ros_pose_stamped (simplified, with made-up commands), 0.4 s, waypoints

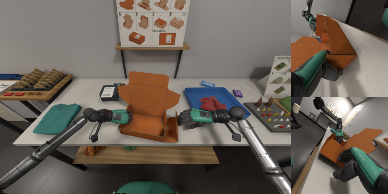R 400 -211 64, 10 42 -90, 19 88 43, 41, tips 15 19 124, 21 75 125, 4 76 126, -12 75 122, -28 77 109. L 464 122 19, 55 -5 -83, 10 100 0, 5, tips 14 -40 122, 20 -59 124, 4 -61 124, -13 -62 121, -27 -62 109. Base. Head 0 38. Camera 124 -1 535, 73 0 -69, 0 -100 0
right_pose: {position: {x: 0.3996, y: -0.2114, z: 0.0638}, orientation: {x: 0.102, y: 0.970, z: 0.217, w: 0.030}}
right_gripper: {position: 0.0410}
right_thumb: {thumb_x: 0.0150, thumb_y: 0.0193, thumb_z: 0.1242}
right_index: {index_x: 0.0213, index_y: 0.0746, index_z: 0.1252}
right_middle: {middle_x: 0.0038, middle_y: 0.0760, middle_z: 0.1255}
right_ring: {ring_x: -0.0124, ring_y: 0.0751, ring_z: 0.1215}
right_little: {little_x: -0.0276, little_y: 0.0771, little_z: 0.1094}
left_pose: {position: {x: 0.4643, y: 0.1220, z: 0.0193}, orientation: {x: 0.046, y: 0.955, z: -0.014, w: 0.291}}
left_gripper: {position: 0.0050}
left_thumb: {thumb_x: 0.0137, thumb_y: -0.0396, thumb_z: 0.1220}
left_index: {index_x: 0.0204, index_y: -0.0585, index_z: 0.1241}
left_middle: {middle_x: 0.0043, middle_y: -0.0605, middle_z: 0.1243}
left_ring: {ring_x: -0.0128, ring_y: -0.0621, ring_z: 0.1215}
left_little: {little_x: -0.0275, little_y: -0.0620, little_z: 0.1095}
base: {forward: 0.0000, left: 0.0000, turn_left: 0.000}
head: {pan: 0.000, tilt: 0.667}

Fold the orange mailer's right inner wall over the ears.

right_pose: {position: {x: 0.4066, y: -0.1737, z: 0.0760}, orientation: {x: 0.115, y: 0.953, z: 0.272, w: 0.069}}
right_gripper: {position: 0.0487}
right_thumb: {thumb_x: 0.0150, thumb_y: 0.0157, thumb_z: 0.1242}
right_index: {index_x: 0.0213, index_y: 0.0781, index_z: 0.1252}
right_middle: {middle_x: 0.0038, middle_y: 0.0806, middle_z: 0.1254}
right_ring: {ring_x: -0.0124, ring_y: 0.0787, ring_z: 0.1215}
right_little: {little_x: -0.0276, little_y: 0.0806, little_z: 0.1094}
left_pose: {position: {x: 0.4664, y: 0.1240, z: 0.0121}, orientation: {x: 0.045, y: 0.955, z: -0.014, w: 0.293}}
left_gripper: {position: 0.0003}
left_thumb: {thumb_x: 0.0167, thumb_y: -0.0496, thumb_z: 0.1180}
left_index: {index_x: 0.0203, index_y: -0.0545, index_z: 0.1221}
left_middle: {middle_x: 0.0044, middle_y: -0.0572, middle_z: 0.1231}
left_ring: {ring_x: -0.0122, ring_y: -0.0594, ring_z: 0.1201}
left_little: {little_x: -0.0276, little_y: -0.0603, little_z: 0.1088}
base: {forward: -0.0001, left: -0.0001, turn_left: 0.000}
head: {pan: 0.001, tilt: 0.665}
